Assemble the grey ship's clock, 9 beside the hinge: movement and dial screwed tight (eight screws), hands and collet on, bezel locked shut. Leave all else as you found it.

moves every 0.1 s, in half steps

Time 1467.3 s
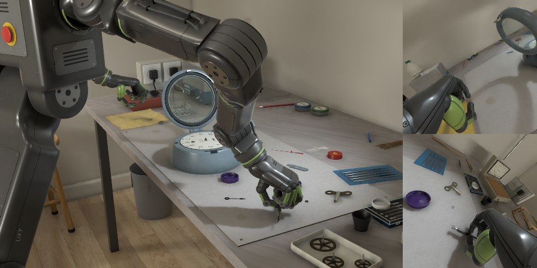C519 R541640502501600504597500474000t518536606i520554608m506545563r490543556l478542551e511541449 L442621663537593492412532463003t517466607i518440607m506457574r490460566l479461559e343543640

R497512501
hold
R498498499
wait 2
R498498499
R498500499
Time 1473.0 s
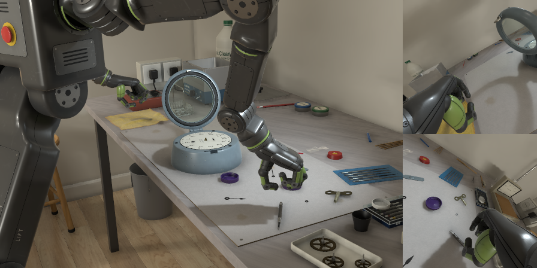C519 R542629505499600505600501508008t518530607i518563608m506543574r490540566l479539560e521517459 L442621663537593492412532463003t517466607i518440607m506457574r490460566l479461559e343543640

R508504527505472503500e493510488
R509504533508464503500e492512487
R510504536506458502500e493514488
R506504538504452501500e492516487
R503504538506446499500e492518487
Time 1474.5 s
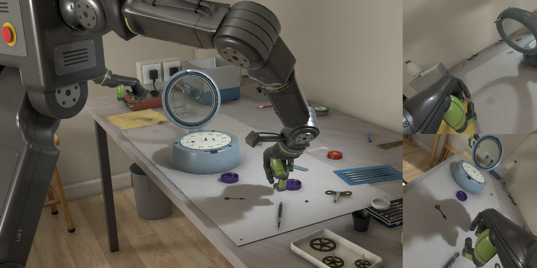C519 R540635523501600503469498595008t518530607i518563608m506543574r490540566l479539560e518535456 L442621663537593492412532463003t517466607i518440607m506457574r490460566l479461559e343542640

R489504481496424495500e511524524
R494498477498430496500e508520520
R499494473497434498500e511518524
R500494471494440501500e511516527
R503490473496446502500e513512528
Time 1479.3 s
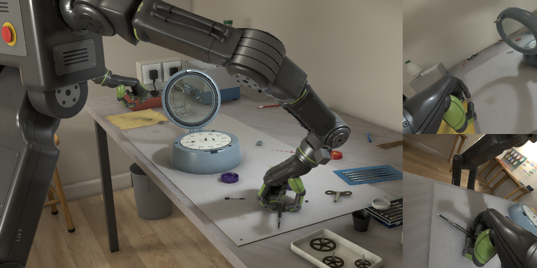C519 R541643507499600496402500520008t517531606i518563607m506543574r490540566l479539560e523548473 L442621663537593492412532463003t517466607i518440607m506457574r490460566l479461559e343543640

hold
Ri500496500
Ri500496500
Rt500501500i500496500
Rt500498500i500496500
Rt500496500i500496501
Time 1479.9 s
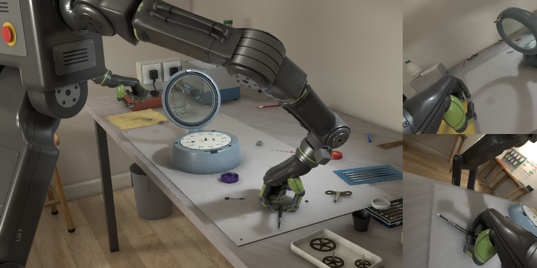C519 R541643507499600496402500520000t518535606i519556607m506543574r490540566l479539560e523548473 L442621663537593492412532463003t517466607i518440607m506457574r490460566l479461559e343543640

Ri500496500
R498500499i500496500
Rt500503499i500499499
Rt500506498i500498498m500500498r500500498l500501498
Rt501508497i501496497m500500497r500500497l501500497
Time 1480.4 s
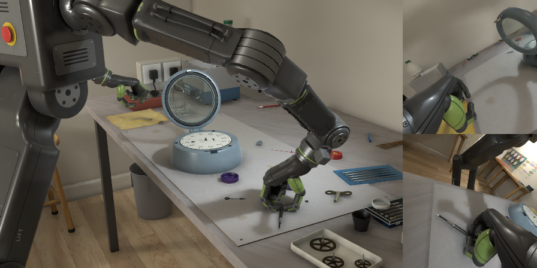C519 R541644507499600496402500520000t517534606i519553607m507543573r490540566l478539559e523548473 L442621663537593492412532463003t517466607i518440607m506457574r490460566l479461559e343543640

Rt501505498i501496498m500500497r500500497l501501497
Rt501505498i501495498m500500497r500500497l501501497
Rm500500497r500500497
Rm500500497r500500497l500500498
R498500499m500500497r500500497l500500498
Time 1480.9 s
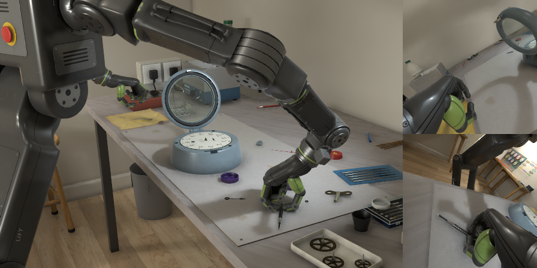C519 R541643507499600496402500520000t518535605i519553607m507544568r490540561l479540555e523548473 L442621663537593492412532463003t517466607i518440607m506457574r490460566l479461559e343543640

hold
Rm500500497r500501497l500501498
hold
hold
Rt500505498m500501498r500501499l500501499
hold
hold
Rr499501499
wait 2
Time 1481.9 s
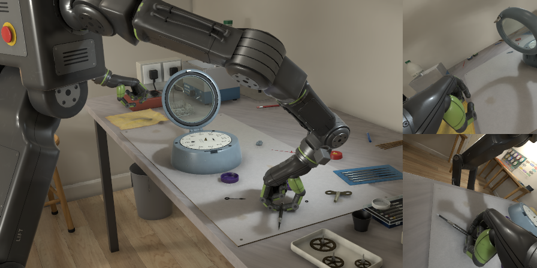C519 R541643507499600496402500520000t518536605i519553607m507545563r490542556l478542551e523548473 L442621663537593492412532463003t517466607i518440607m506457574r490460566l479461559e343543640

R498498499503500499500t501509496i502491494m500500501r500501500
R498494499506500499500t502514493i503487491
R498490499506500499500i503486491
R498486499507500497500t502514493
R498482499508500498500i503485490m500501499
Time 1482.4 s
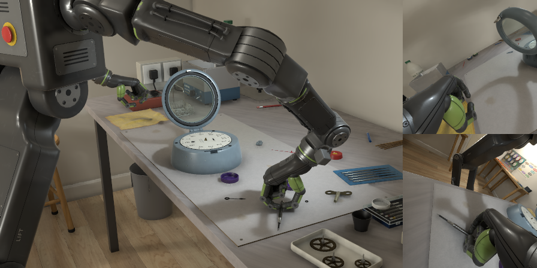C519 R541642507500600500402500520000t518536605i519553608m507545564r490543556l478542551e523546470 L442621663537593492412532463003t517466607i518440607m506457574r490460566l479461559e343543640

R498480499511500498500
R497480498511500498500
R497482498511500498500
R498486499
hold
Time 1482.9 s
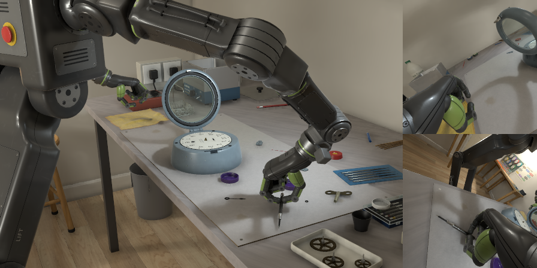C519 R541638507502600509402500520000t518536606i519553608m507546563r490543556l478542551e522542466 L442621663537593492412532463003t517466607i518440607m506457574r490460566l479461559e343543640

hold
hold
R497498501
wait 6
R498474499511500498500 L508504477
R497450498522500496500 L521508454
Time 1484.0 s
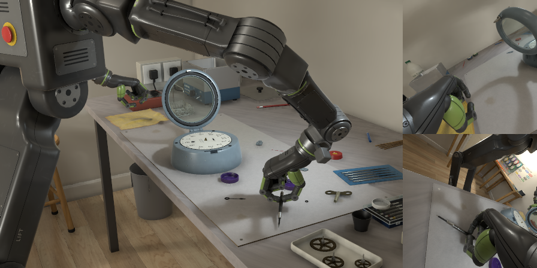C519 R541636508503599512402500520000t518536606i519553608m507546563r490543556l478542551e522541465 L443621662537593492412531463003t517466607i518440607m506457574r490460566l479461559e343543640

R493438500528500494500 L525510445
R487436508529498496500t501513493i503485488 L524510446
R476438525534492496500 L525512445
R463444540536488497500 L526512447
R456446548536486497500 L526512447
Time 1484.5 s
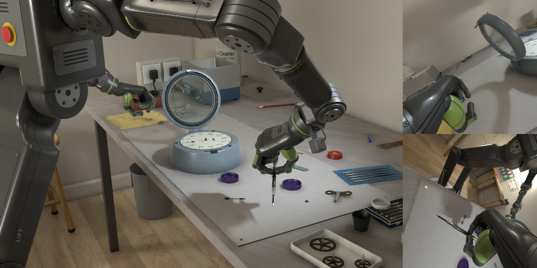C519 R536620514505591540401499514000t518536606i519553608m507546563r490543556l478542551e518528455 L450625647537593492412532463003t517466607i518440607m506457574r490460566l479461559e346550639

R454448551533486498500 L524512446
R454450551533486498500 L524510446
R453452553534484499500 L524510446
R447458558534484499500 L523510448
R440466565533484501500 L522512452e523524494
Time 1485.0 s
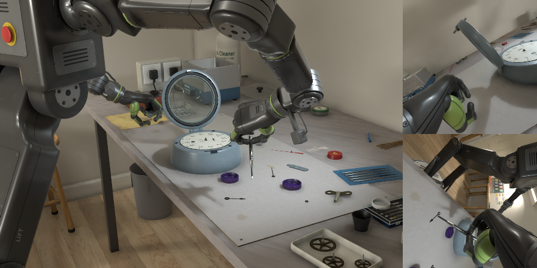C519 R524607529500574567400499500000t518536606i519553608m507546563r490543556l478542551e516523452 L458628632537593492412531463003t517466607i518440607m506457574r490460566l479461559e351558637

R433474571531482504500 L518514459e523522494
R432480573528482504500 L515516467
R431482574528482504500 L512518472
R431482574528484504500 L507518478
R430482576528484504500 L507518478
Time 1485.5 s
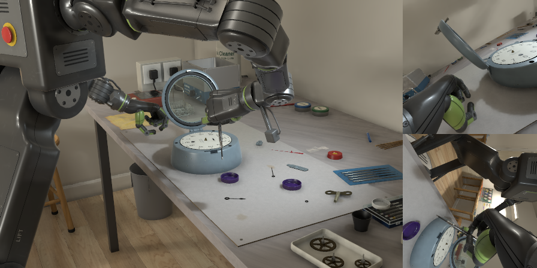C519 R505600550485553583401498483000t518536606i519553608m507546563r490543556l478542551e519531458 L462633623537593492412531463003t517466607i518440607m506457574r490460566l479461559e355564634

R428484575528482504500 L508516481
R433486571527482506500 L504508486
R440490568527484506500e512552551
R454498558524486507500
R468504548520486506500
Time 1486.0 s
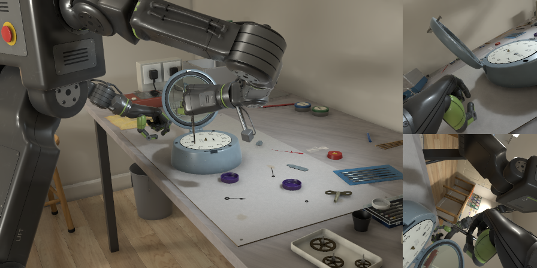C519 R489597570469529590405499468000t518536606i519553608m507546563r490543556l478542551e523546470 L463635621537593492413532463003t517466607i518440607m506457574r490460566l479461559e357567632

R475510541518486505500
R479510534518488505500
R487506520
hold
R498498499500500500500
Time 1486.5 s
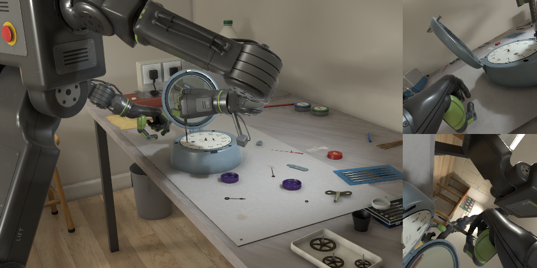C519 R484599577460518590408500460000t518536606i519553608m507546563r490543556l478542551e522554478 L463635620537593492413532463003t517466607i518440607m506457574r490460566l479461559e357567632

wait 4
Rt501513494i503485487 L497500501
hold
L497498501
hold
hold
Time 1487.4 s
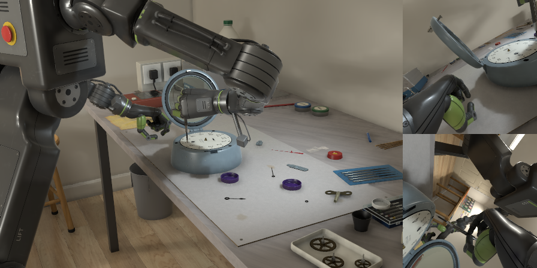C519 R484599577460518590408500460000t518536606i519553608m507546563r490543556l478542551e522555478 L463636621537593492413532463003t517466607i518440607m506457574r490460566l479461559e357567632

hold
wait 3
R501506498511500505500
R505514496519500511500
R502516497513500509500
R498510499505500503500
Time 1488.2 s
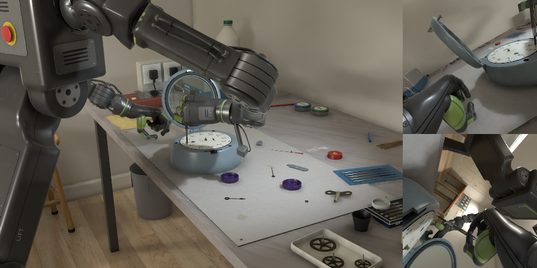C519 R485601577459507591409498459000t518536606i519553608m507546563r490543556l478542551e520559479 L463636621537593492412532463003t517466607i518440607m506457574r490460566l479461559e357567632

hold
hold
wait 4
R498502499
R498504499
R496504499
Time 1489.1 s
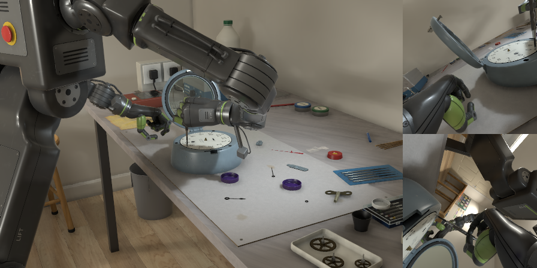C519 R485602577460507591409499460000t518536606i519553608m507546563r490543556l478542551e520559480 L463636621537593492413532463003t517466607i518440607m506457574r490460566l479461559e357567632

R496504499500502500500t501512495i503485487
R497504498500514500500
R497504498500526500500
R497504498499532497500
R498504499499532497500
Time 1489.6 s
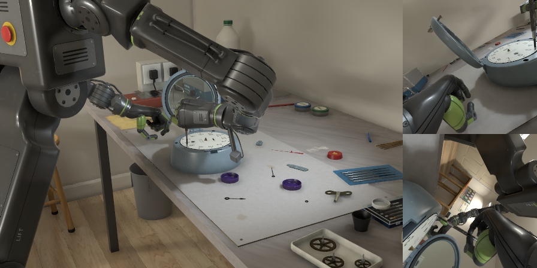C519 R485603577474507596403499474000t517536606i519553608m507546563r490543556l478542551e519559474 L463636621537593492413532463003t517466607i518440607m506457574r490460566l479461559e357567632

R498504499500532500500
R496504499500534500500
R497502498500534500500
R498502499498534499500
R497502501499532497500
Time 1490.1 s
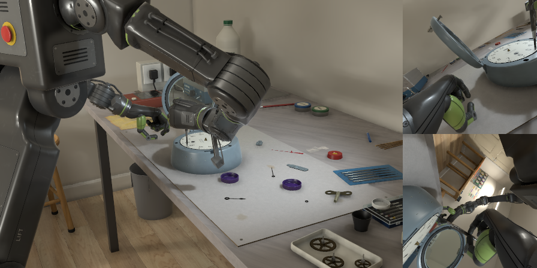C519 R486603577504507600400499504000t517536606i519553608m507546563r490543556l478542551e514559465 L463636621537593492413532463003t517466607i518440607m506457574r490460566l479461559e357567632

R496504499501530498500
R497504498500520500500
hold
hold
hold
